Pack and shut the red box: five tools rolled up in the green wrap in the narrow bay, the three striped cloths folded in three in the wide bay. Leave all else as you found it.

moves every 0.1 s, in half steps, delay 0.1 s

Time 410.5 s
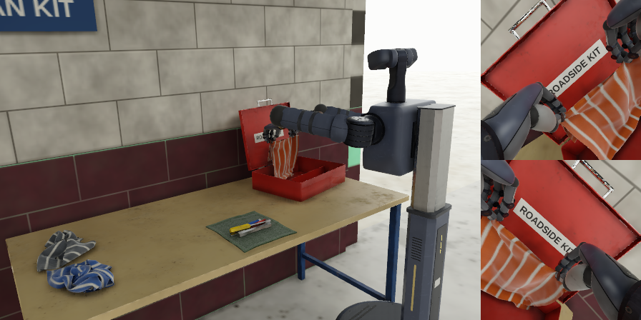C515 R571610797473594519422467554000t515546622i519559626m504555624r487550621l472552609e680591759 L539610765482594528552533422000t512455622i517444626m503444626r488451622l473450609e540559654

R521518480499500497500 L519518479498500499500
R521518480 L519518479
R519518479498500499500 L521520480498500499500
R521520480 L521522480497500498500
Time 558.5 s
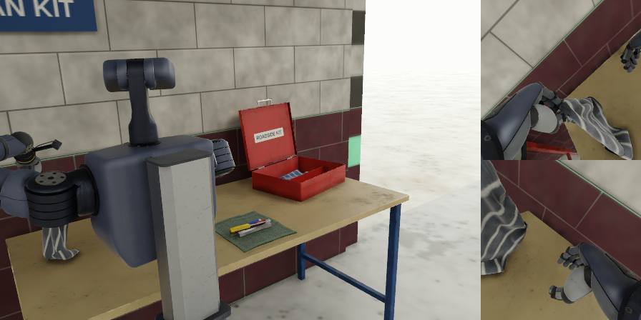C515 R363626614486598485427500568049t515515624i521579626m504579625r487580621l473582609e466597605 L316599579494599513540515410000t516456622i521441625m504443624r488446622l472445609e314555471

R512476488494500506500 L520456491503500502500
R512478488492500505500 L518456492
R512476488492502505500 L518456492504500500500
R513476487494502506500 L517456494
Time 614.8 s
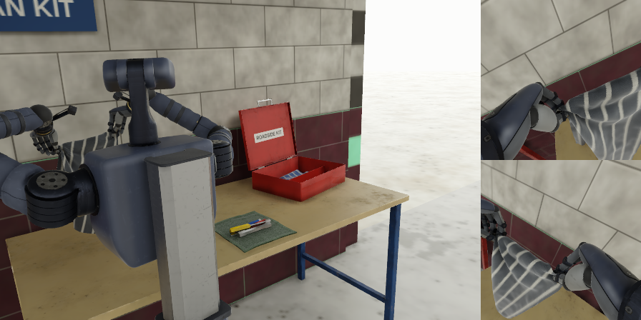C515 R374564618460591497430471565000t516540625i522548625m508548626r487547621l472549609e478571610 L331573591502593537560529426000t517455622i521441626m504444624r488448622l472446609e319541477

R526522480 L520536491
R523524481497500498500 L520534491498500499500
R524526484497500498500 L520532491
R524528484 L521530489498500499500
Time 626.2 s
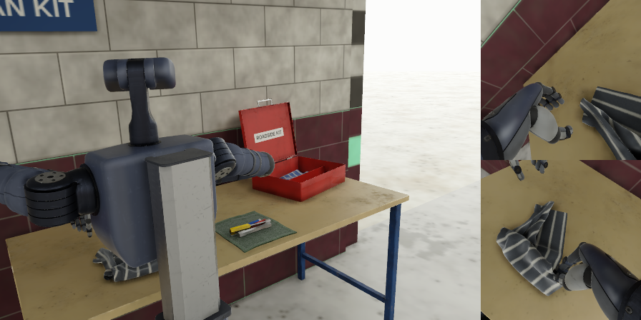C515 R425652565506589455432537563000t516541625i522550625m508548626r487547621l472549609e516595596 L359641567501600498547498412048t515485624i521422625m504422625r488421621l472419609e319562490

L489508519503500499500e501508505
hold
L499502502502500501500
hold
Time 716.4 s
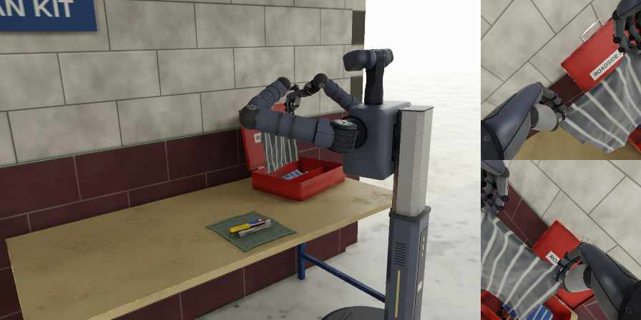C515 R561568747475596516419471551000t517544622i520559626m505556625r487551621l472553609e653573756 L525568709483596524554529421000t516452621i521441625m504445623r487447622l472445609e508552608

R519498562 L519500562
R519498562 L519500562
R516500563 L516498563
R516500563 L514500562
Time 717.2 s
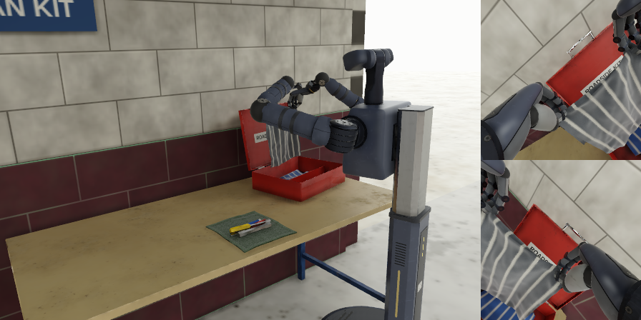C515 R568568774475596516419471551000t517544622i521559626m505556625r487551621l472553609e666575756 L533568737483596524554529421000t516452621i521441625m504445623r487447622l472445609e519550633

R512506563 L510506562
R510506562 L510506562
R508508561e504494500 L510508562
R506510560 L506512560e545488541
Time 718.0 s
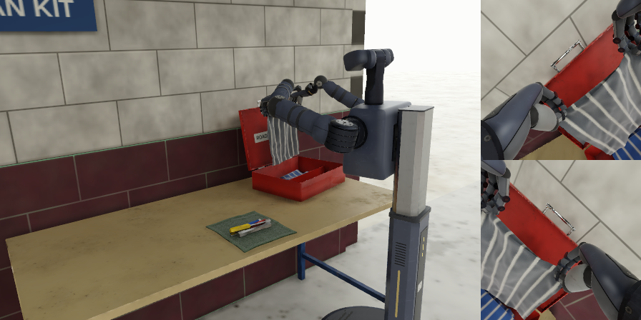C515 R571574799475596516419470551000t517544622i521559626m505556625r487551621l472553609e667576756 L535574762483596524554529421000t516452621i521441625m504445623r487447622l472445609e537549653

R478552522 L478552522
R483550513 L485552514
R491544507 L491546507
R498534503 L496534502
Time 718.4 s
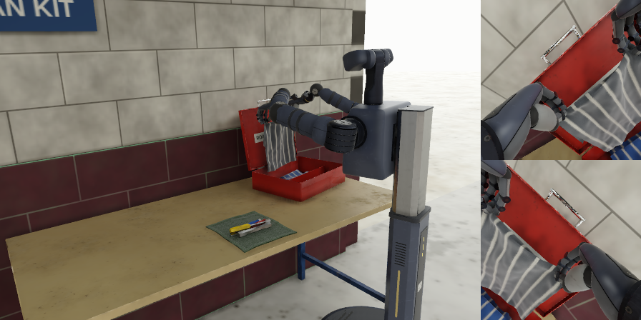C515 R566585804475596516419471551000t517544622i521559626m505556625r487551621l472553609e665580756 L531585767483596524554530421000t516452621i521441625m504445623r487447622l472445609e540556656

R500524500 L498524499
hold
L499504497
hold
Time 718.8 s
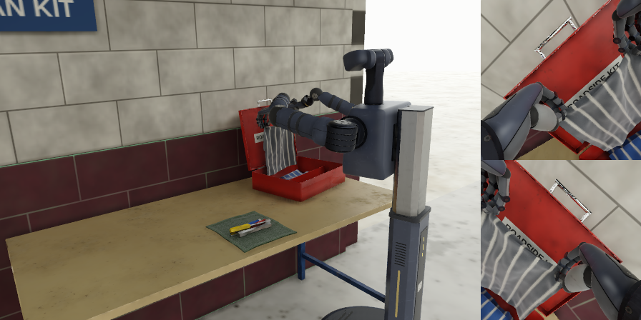C515 R566590804475596516420470551000t517544622i521559626m505556625r487551621l472553609e666582756 L531590767483595525554530422000t516452621i521441625m504445623r487447622l472445609e539559656

R501500498
L500498500
hold
hold
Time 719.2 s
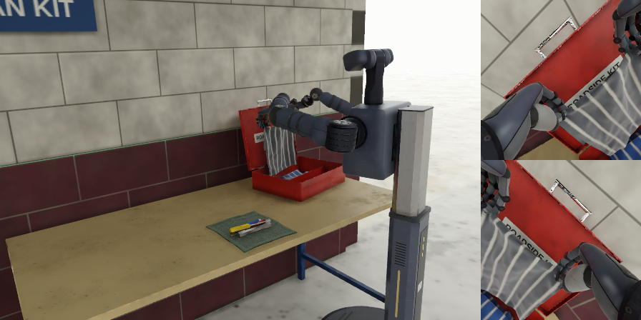C515 R566590804475595516420470551000t517544622i521559626m505556625r487551621l472553609e666582756 L531590767483595525554530422000t516452621i521441625m504445623r487447622l472445609e539559656

hold
hold
hold
hold
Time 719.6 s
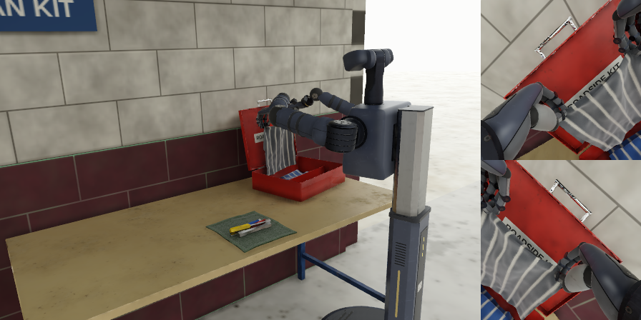C515 R566590804475596516420470551000t517544622i521559626m505556625r487551621l472553609e666582756 L531590767483595525554530422000t516452621i521441625m504445623r487447622l472445609e539559656

hold
hold
hold
hold
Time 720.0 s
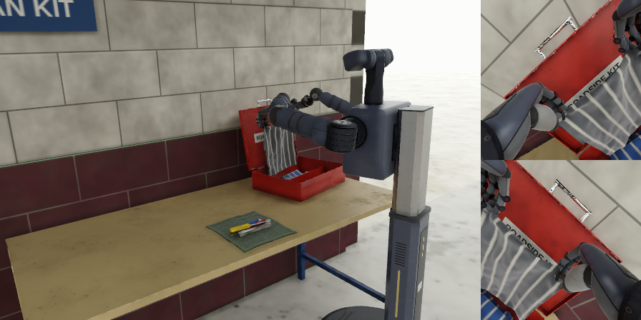C515 R566590804475596516420470551000t517544622i521559626m505556625r487551621l472553609e666582756 L531590767483595525554530422000t516452621i521441625m504445623r487447622l472445609e539559656

hold
hold
hold
hold
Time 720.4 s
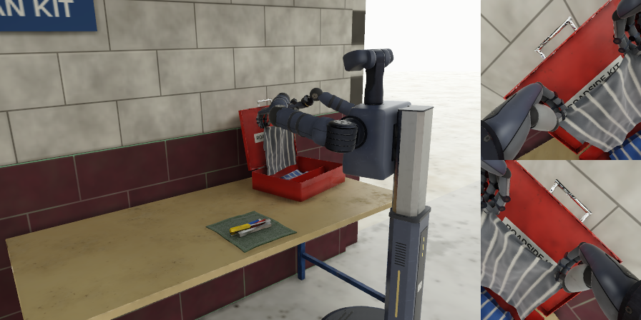C515 R566590804475596516420470551000t517544622i521559626m505556625r487551621l472553609e666582756 L531590767483595525554530422000t516452621i521441625m504445623r487447622l472445609e539559656

hold
hold
hold
hold
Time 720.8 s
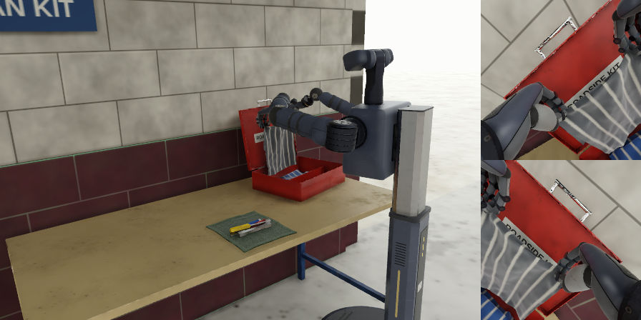C515 R566590804475596516420470551000t517544622i521559626m505556625r487551621l472553609e666582756 L531590767483595525554530422000t516452621i521441625m504445623r487447622l472445609e539559656

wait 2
R500506500 L500508500
R500516500 L500516500
R500524500 L500524500
R500528500 L501528498e495508497
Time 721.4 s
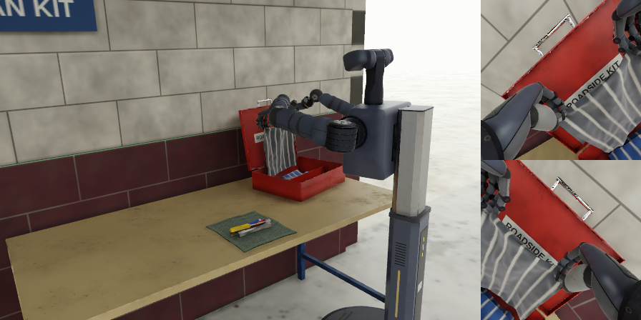C515 R566592804475596516420470551000t517544622i521559626m505556625r487551621l472553609e666583755 L531592767483595525554530422000t516452621i521441625m504445623r487447622l472445609e539560656

R502530497 L502530497e495506497
R506530494 L503530495
R510526492 L510528492
R512524488 L514524488
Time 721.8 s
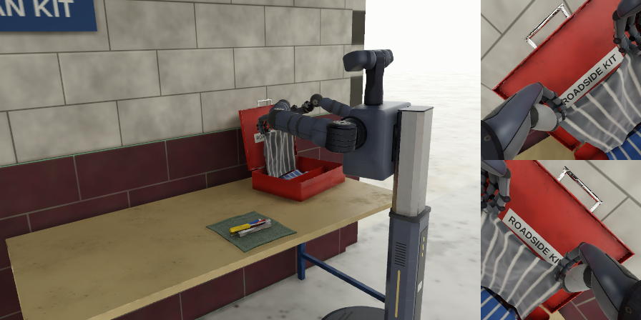C515 R567599803475596516420470551000t517544622i521559626m505556625r487551621l472553609e668586755 L531599767483595525554530422000t516452621i521441625m504445623r487447622l472445609e538562655

R515522486 L515520483
R517520482498500499500 L515520483498500499500
R517518482 L516520484
R516520484e528494496 L517520482
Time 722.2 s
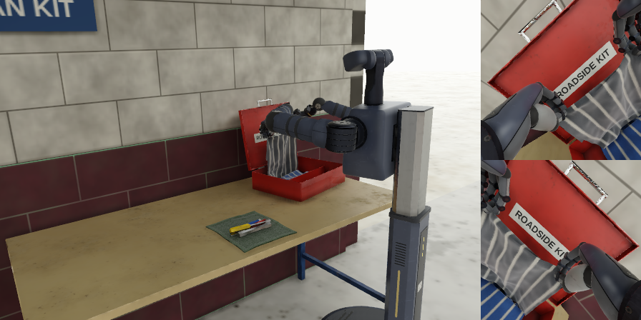C515 R570604800476596516419471552000t517544622i521559626m505556625r487551621l472553609e673588754 L535603763483596524554529421000t516452621i521441625m504445623r487447622l472445609e535565654

R516520484e526498495 L517520482498500499500
R517520482498500499500e524498495 L517520482
R517520482498500496500e521498496 L517520482498500499500
R517518482e522500494 L516518484498500499500
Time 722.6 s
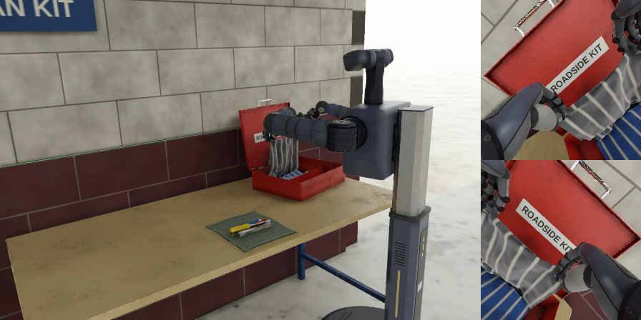C515 R574608796476596515419472552000t517544622i521559626m505556625r487551621l472553609e679587753 L539608760484596524554529421000t516452621i521441625m504445623r487447622l472445609e533566652

R517518482 L516518484497500498500
R517518482498500499500 L517520482
R517520482 L517520482498500499500
R517520482499498497500 L517520482498500499500e493518496
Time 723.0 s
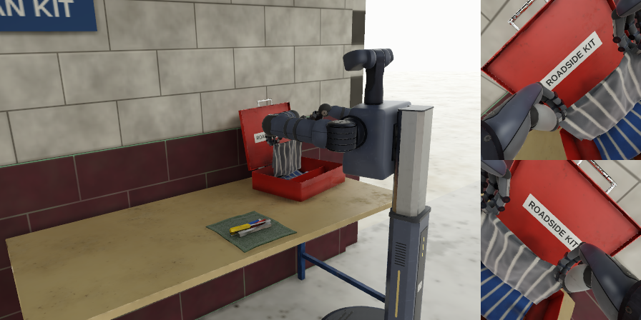C515 R578612793477596514419473552000t517544622i521559626m505556625r487551621l472553609e684587751 L542612756485596522555527421000t516452621i521441625m504445623r487447622l472445609e531568651

R516518484e511498497 L517518482e494530494
R517518482498500496500e519496495 L517518482497500498500e499526495
R519520483 L516518484
R517518482498500499500 L516520484
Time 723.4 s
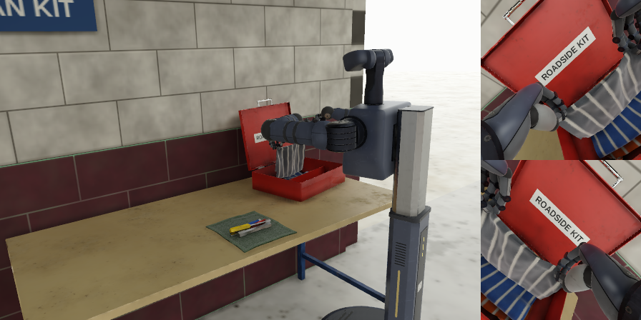C515 R582616789479597513418475552000t517544622i521559626m505556625r487551621l472553609e688587750 L546616752486597520555525420000t516452621i521441625m504445623r487447622l472445609e530573650

R517518482 L517520482498500499500
R516518484499500497500 L517520482
R517520482 L517520482497500498500
R517520482498500499500 L517520482
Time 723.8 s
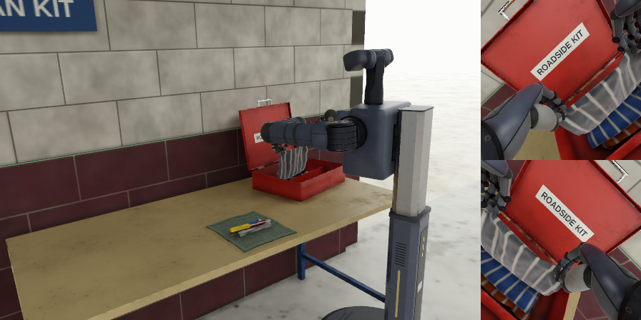C515 R585621785481597513418477552000t517544622i521559626m505556625r487551621l472553609e693586749 L550621749487597519555524420000t516452621i521441625m504445623r487447622l472445609e529575649

R517520482497500498500 L516518484498500499500
R516518484 L518518485498500499500
R517518482499500497500 L517518482
R517520482 L517520482498500499500
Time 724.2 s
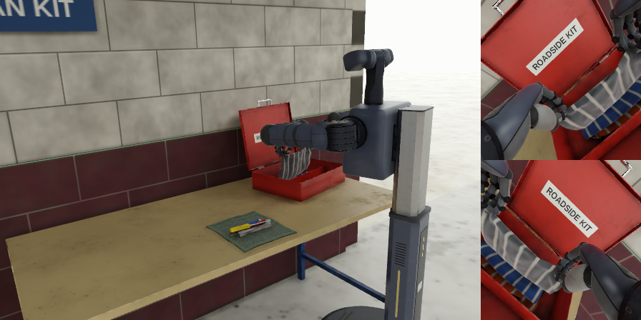C515 R589625782482598511418478553000t517544622i521559626m505556625r487551621l472553609e697585747 L554625745487598518555522420000t516452621i521441625m504445623r487447622l472445609e529577648

R515516483498500499500 L514518485e500504500
R513514487 L513514487498500499500
R510510492499500497500 L511510490
R506508494 L507508492498500499500
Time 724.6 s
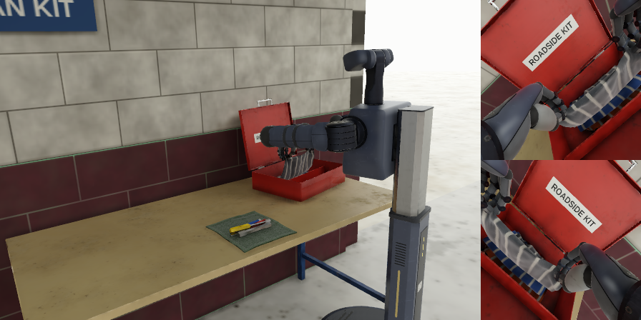C515 R593629778483598511418480553000t517544622i521559626m505556625r487551621l472553609e700583746 L557629742488598517555521419000t516452621i521441625m504445623r487447622l472445609e529579648

R503504495
R501502498
hold
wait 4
R498498499
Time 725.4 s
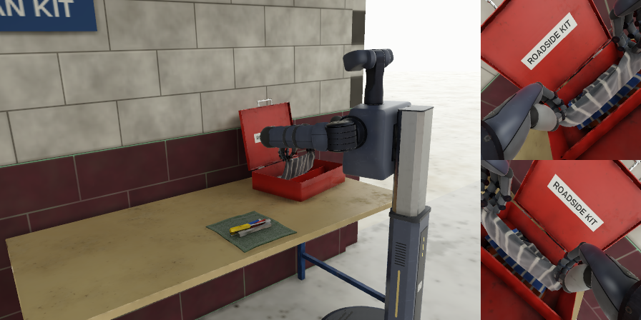C515 R593629778484598511417481553000t517544622i521559626m505556625r487551621l472553609e700583745 L557629741488598516555520419000t516452621i521441625m504445623r487447622l472445609e529580648

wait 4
R496504502 L498504503
R493510508 L493508508
R488514512 L488514512
R485514514 L485516514
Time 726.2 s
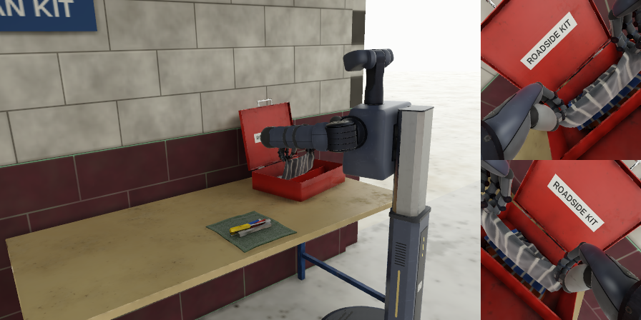C515 R592630779484598511417480553000t517544622i521559626m505556625r487551621l472553609e699584746 L557630742488598516555520419000t516452621i521441625m504445623r487447622l472445609e529580648

R482512515 L482514515499500497500
R482512515498500499500 L482510515
R484512516 L484510516498500499500
R483510518499500497500 L483510518498500499500
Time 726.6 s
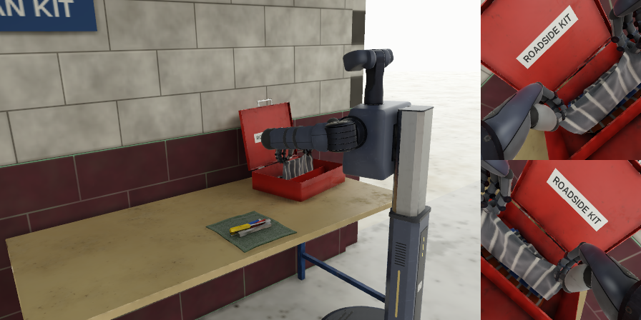C515 R589633782484598510417481553000t517544622i521559626m505556625r487551621l472553609e695588747 L553633745489598516556519419000t516452621i521441625m504445623r487447622l472445609e530582648

R481510517 L483512518498500499500e508518502
R484512516499500497500 L482512515498500499500e510526503
R485516514 L483514513e509516505
R485516514 L485516514
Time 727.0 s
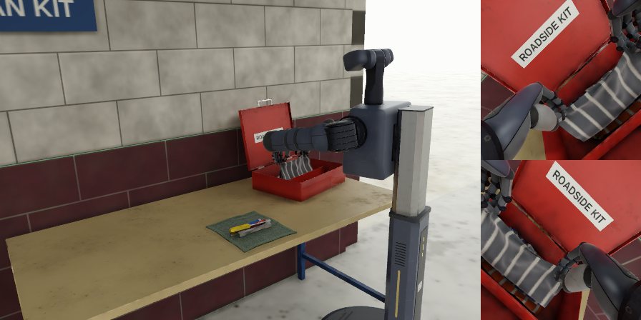C515 R585636786486599509417483553000t517544622i521559626m505556625r487551621l472553609e690591748 L550636749490599514556517419000t516452621i521441625m504445623r487447622l472445609e532585649

R485514514500500500500 L485516514498500499500
R485514514498500499500 L485516514
R484516516499500497500 L485516514498500499500
R485518514 L485516514
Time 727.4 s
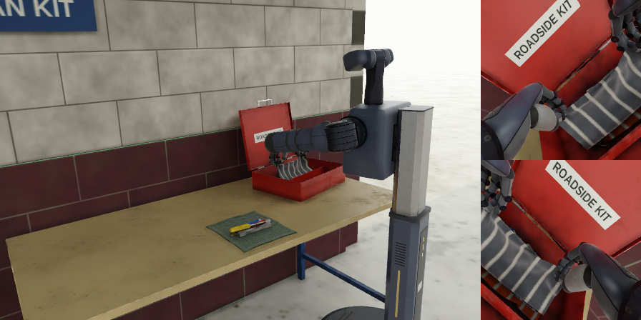C515 R582639789487599508417484553000t517544622i521559626m505556625r487551621l472553609e685594749 L546640752491599513556516419000t516452621i521441625m504445623r487447622l472445609e534587651

R485516514 L485516514
R486516512498500499500 L486518512498500499500
R486518512 L486518512
R486520512499500497500 L486518512498500499500
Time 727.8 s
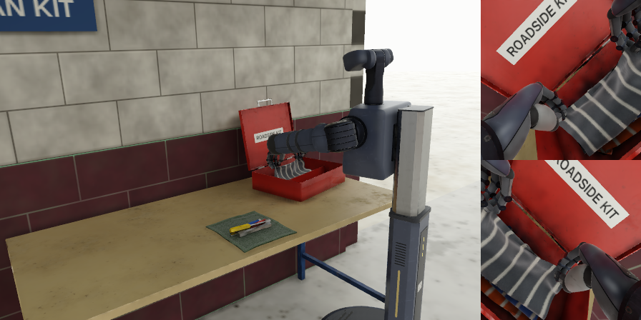C515 R578643792488599508417486553000t517544622i521559626m505556625r487551621l472553609e680596750 L543644755492599512556514418000t516452621i521441625m504445623r487447622l472445609e537589652

R487520513 L487520513
R487518513499500497500 L487520513498500499500
R488518512 L487520511
R487520511 L487520511499500497500
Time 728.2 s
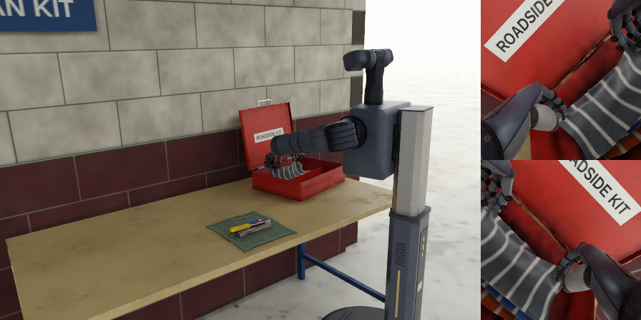C515 R575648795490599507416488553000t517544622i521559626m505556625r487551621l472553609e675599750 L540648758493599510556513418000t516452621i521441625m504445623r487447622l472445609e540590655

R487522511498500499500 L487520511
R487520511 L488520512498500499500
R490518508499500497500 L490520508
R494518506 L493516508
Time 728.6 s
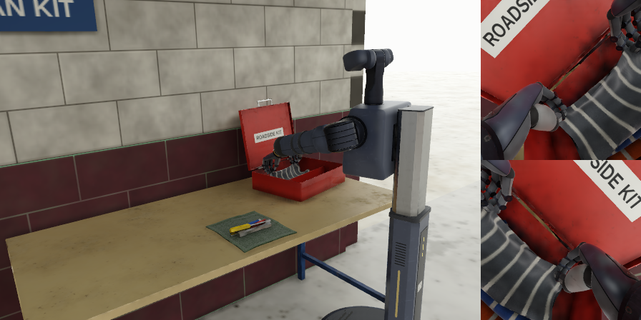C515 R572652797490599506416489553000t517544622i521559626m505556625r487551621l472553609e671601750 L537652761494599509556511418000t516452621i521441625m504445623r487447622l472445609e544592657

R495514504 L495512504
R496510502 L496508502500498500500
hold
L500502500
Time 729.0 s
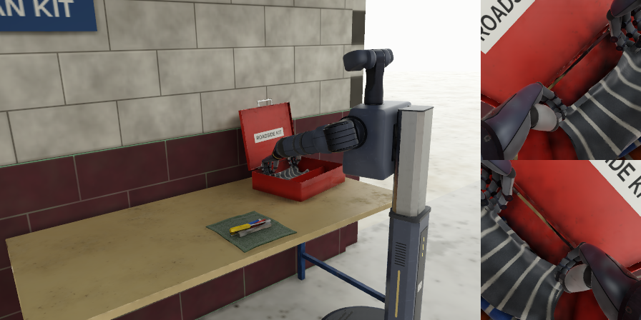C515 R571656798491599506416490553000t517544622i521559626m505556625r487551621l472553609e668602750 L536655762494599509556511418000t516452621i521441625m504445623r487447622l472445609e548594658

hold
hold
R499500502502500504500 L497500501503500502500
R498502503505500508500 L496502502506500506500
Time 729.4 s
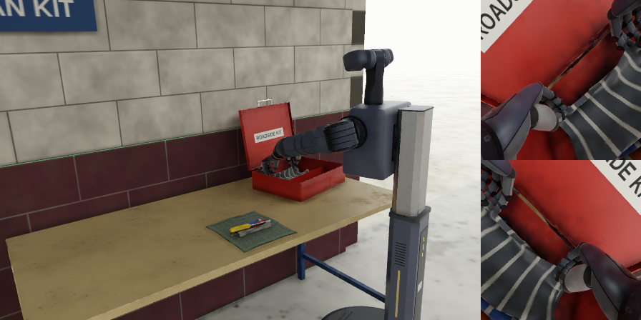C515 R571656799491599506416490553000t517544622i521559626m505556625r487551621l472553609e668602750 L536656762494599509557511418000t516452621i521441625m504445623r487447622l472445609e548594658

R498504503507500511500 L496504502509500508500
R497504505508500514500 L496504502514500508500
R495502504508500514500 L496504502514500508500
R495502501507500511500 L496502502511500509500
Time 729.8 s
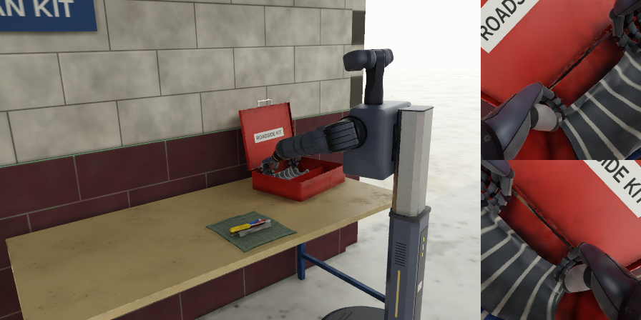C515 R570656800484598511417481553000t517544622i521559626m505556625r487551621l472553609e670604749 L535656763489598516556519419000t516452621i521441625m504445623r487447622l472445609e546595657

R497502501507500509500 L496502502508502507500
R499502502503500507500 L497502501505502503500
Re502496501 L500502500503500502500e500512496
hold
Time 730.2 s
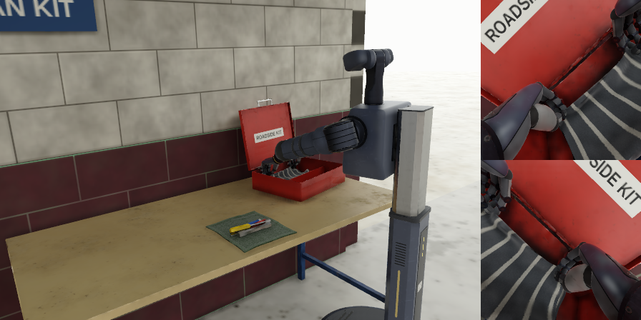C515 R569657800477596515419473551000t517544622i521559626m505556625r487551621l472553609e672605748 L534657764485596522554527420000t516452621i521441625m504445623r487447622l472445609e545597655

hold
hold
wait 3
Rt500515493i500487495m500496498r500503500l500503501 Lt501489494i499512495m500502499r500497500l500497501
Rt499498500i500497498m499503500r500508500l500508501 Lt499505501i500502499m500496501r500492500l499492501
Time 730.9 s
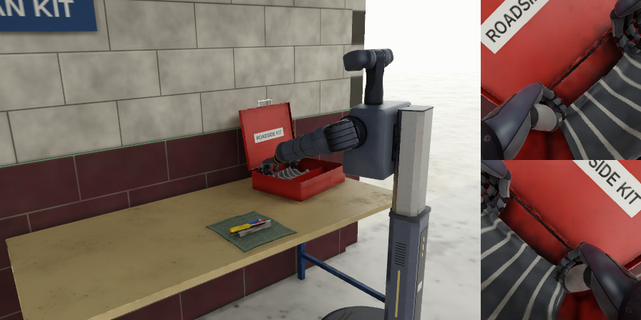C515 R569657801477596515419473552000t517544622i521559626m505556625r487551621l472553609e672605748 L534657764484596523554528421000t516452621i521441625m504445623r487447622l472445609e545598655

Rt498487502i500505499m499508500r501509500l500510500 Lt499517503i500495500m500492502r500490500l500492500
R500500500t497485502i500506500m500508500r500508500l500506500 Lt499519504i500494500m500491502r500492500l501494499
Rt498487502m500509501r500507500l500506500 Lt499515502l501495500
Rt499495501m500508501 Lt500505500i500498500l500496500
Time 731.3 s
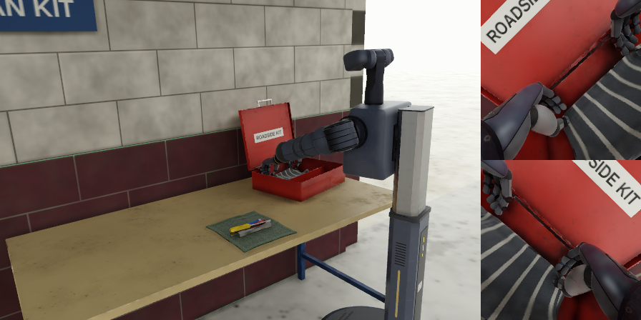C515 R570657800477596515419472551015t515532624i521563625m504561624r488562621l472563609e672605748 L534657764484596523554528421017t515468624i521436625m504437625r487436622l473436609e545598655

Rm500506501 Lt500501500
hold
Rm499505501
hold
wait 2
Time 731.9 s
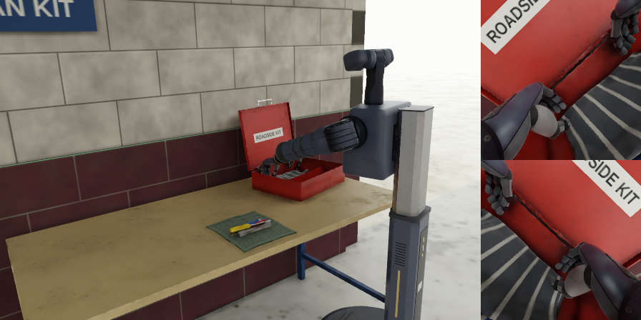C515 R570657800476596515419472551021t515529625i521564626m504565625r487565621l472567610e672605748 L534657764484596523554528421021t515471624i521435625m504435625r487436622l473433609e545598655

Rm500503501
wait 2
Rm500502501
Rm500501501
hold
R501492498m500500499 L501492498
R502480497m500499499 L502478497
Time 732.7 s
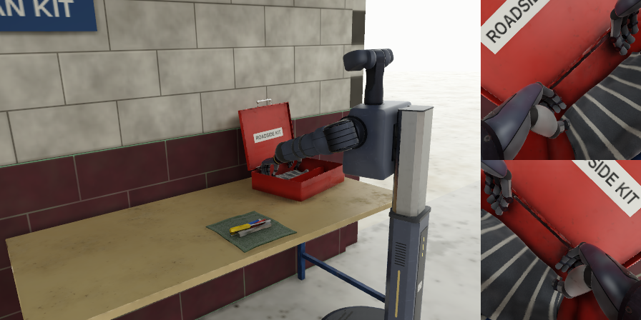C515 R569657800477596515419472551022t515529625i521564626m504567626r487565621l472567610e672605748 L534657764484596523554528421021t515471624i521435625m504435626r487436622l473433609e545598655

R505464496m500498499 L503464495
R507454492 L507454492
R511450490 L511450490
R513452487m500499500 L512450488
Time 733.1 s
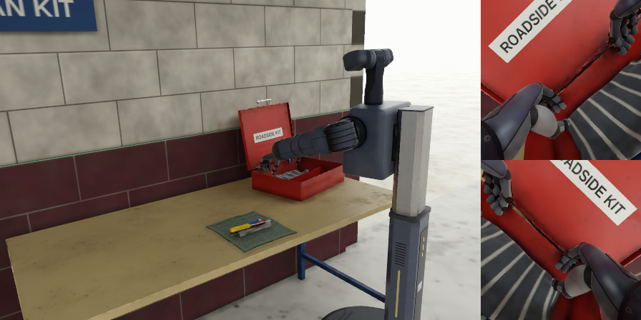C515 R571649799477596515419472551021t515529625i521564626m504565625r487565621l472567610e675602749 L535649763484596523554528421021t515471624i521435625m504435626r487436622l473433609e542595654

R514452485 L515452486
R516454484 L516454484e479478492
R517454482 L517454482e479474492
R517454482 L517456482e482476492
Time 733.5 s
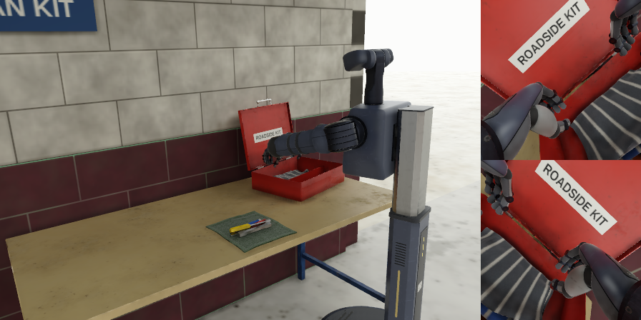C515 R574638796477596515419472552020t515529625i521564626m504564625r487565621l472567610e680598749 L539638760484596523554528421021t515471624i521435625m504435626r487436622l473433609e537591652

R516456484 L516458484e485480494
R515462486 L515462486e489484496
R512470488 L512468488e490486494
R508478491 L509478493e496488500
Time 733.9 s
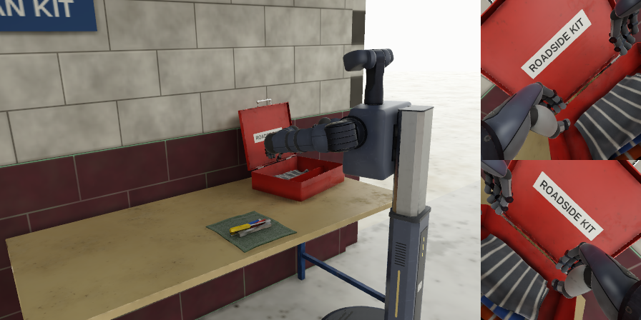C515 R577629793477596515419472551020t515529625i521564626m504564625r487565621l472567610e685594749 L542629756484596523554528421021t515471624i521435625m504435626r487436622l473433609e533587650

R505488496 L505488496
hold
R500498500
hold
hold
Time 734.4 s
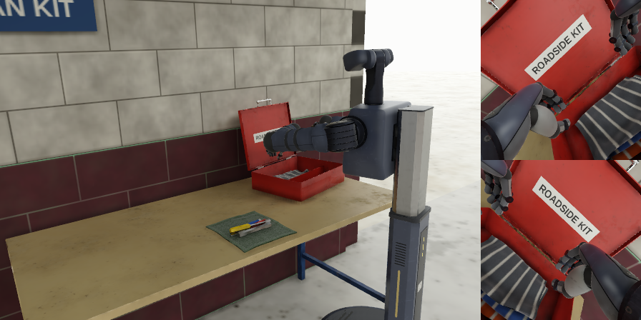C515 R578627792477596515419472552020t515529625i521564626m504564625r487565621l472567610e686592749 L543627755484596523554528421021t515471624i521435625m504435626r487436622l473433609e532585650

R500496500 L500496500
R500486500e500482500 L500486500e500486500
R500472500e500468500 L500472500e500470500
R501460498e500458500 L501460498e498460499
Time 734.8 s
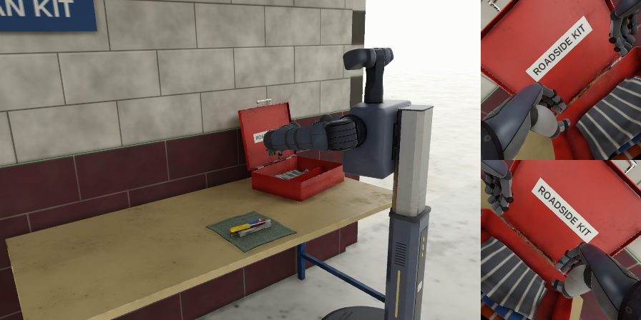C515 R578625792477596515419473551020t515529625i521564626m504564625r487565621l472567610e686591750 L543625756484596523554528421021t515471624i521435625m504435626r487436622l473433609e532584650

R501452498e500456500 L499450497e498456499
R500444500e499452502 L498444499e498452499
R498452499e500456500 L500452500e500454500
R501456498e500458500 L500456500e500456500
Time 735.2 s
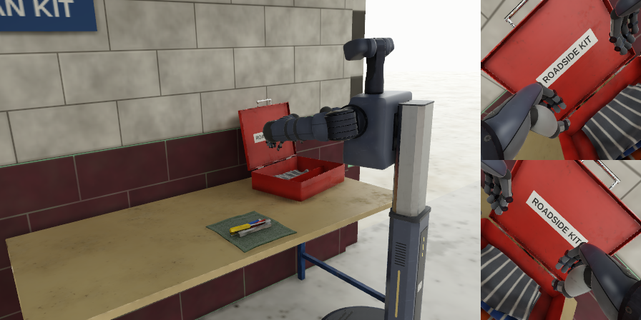C515 R578614792477596515419472551020t515529625i521564626m504564625r487565621l472567610e686581750 L543614755484596523554528421021t515471624i521435625m504435626r487436622l473433609e532574650

R501458498e500458500 L500458500e500458500
R500458500e500458500 L500458500e500460500
R500460500e500460500 L501460498e500460500
R500460500e500460500 L501460498e500460500
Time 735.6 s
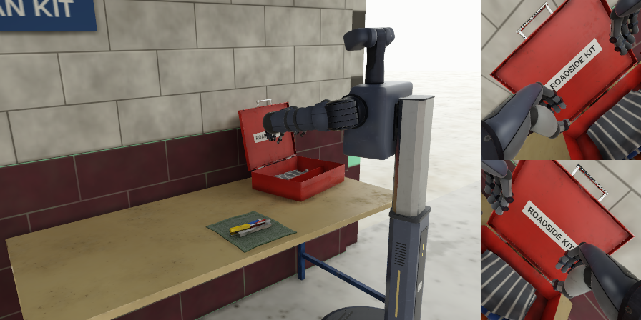C515 R578605792477596515419472551020t515529625i521564626m504564625r487565621l472567610e686572750 L543605755484596523554528421021t515471624i521435625m504435626r487436622l473433609e532565650

R500460500e500460500 L500460500e500460500
R500460500e500460500 L500460500e500460500
R500462500e500460500 L500462500e500462500
R501468498e500462500 L500466500e500464500
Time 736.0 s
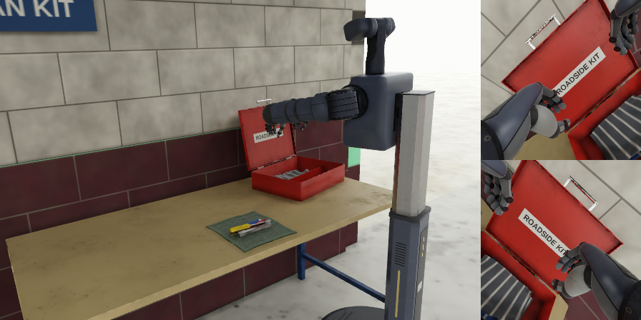C515 R578596792477596515419473551020t515529625i521564626m504564625r487565621l472567610e686563750 L543596755484596523554528421021t515471624i521435625m504435626r487436622l473433609e532556650

R499478497e501468498 L500478500e501470498
R498490499 L500490500
hold
hold
